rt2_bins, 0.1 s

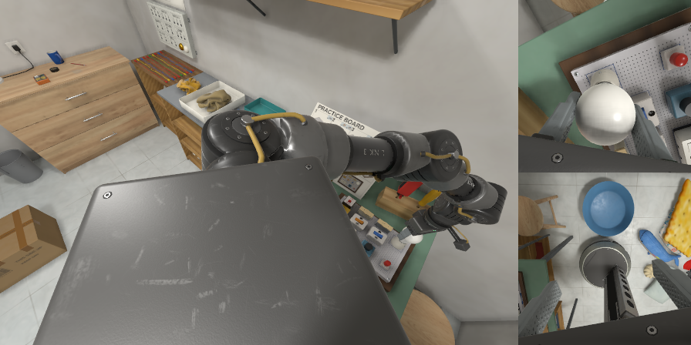R 310 -400 544, 0 0 -100, -64 -77 0, 110. L 644 233 123, 0 0 -100, -100 2 0, 58. Base. Head 80 52. Camera 64 74 823, 11 60 -79, 98 -17 0

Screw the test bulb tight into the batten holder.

0 128 128 128 128 128 128 0 128 127 128 128 128 128 92 128 128 128 128 128
